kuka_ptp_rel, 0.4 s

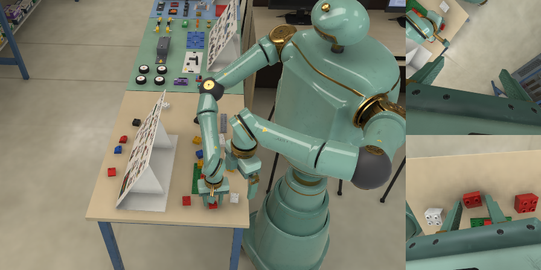R joints 70 9 -108 72 -129 75 -20, 432 -35 23, -1 -1 -100, 94 -34 0, 47. L joints 117 34 -106 101 139 -101 95, 451 149 375, 0 0 -100, 0 100 0, 110. Torso joints 424. Base. Camera 851 700 1213, -32 -64 -70, -89 45 0

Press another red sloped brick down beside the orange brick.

R: PTP_REL {A1 -0.33, A2 -0.47, A3 -0.26, A4 -0.64, A5 -0.40, A6 -0.21, A7 0.27}
R: GRIP(19.5)
